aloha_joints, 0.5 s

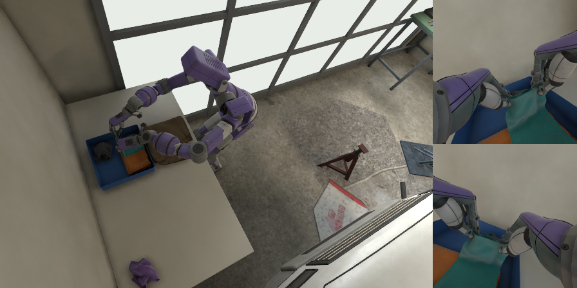R joints 83 19 -39 83 26 -60 42, 714 -54 138, 31 31 -90, 95 0 32, 0, tips 15 38 125, 22 51 126, 3 50 127, -13 47 122. L joints 117 29 -97 82 38 -40 84, 715 33 137, 31 -32 -90, -95 0 -33, 0, tips 17 -42 125, 26 -52 126, 5 -50 126, -13 -47 122. Torso joints 373. Base. Camera 681 781 1469, -33 -36 -87, -88 44 15
[2.050, 0.507, -1.685, 1.425, 0.667, -0.706, 1.458, 0.00, 0.017, -0.042, 0.125, 0.026, -0.052, 0.126, 0.005, -0.050, 0.126, -0.013, -0.047, 0.122, 1.457, 0.326, -0.678, 1.447, 0.448, -1.048, 0.728, 0.00, 0.015, 0.038, 0.125, 0.022, 0.051, 0.126, 0.003, 0.050, 0.127, -0.013, 0.047, 0.122, 0.373, 0.000, 0.000, 0.000]

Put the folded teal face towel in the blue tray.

[2.023, 0.566, -1.675, 1.573, 0.642, -0.789, 1.509, 0.01, 0.018, -0.071, 0.112, 0.019, -0.034, 0.118, 0.005, -0.042, 0.121, -0.013, -0.048, 0.122, 1.380, 0.370, -0.677, 1.595, 0.438, -1.135, 0.786, 0.00, 0.018, 0.069, 0.112, 0.019, 0.035, 0.119, 0.005, 0.039, 0.121, -0.013, 0.048, 0.122, 0.372, 0.000, 0.000, 0.000]
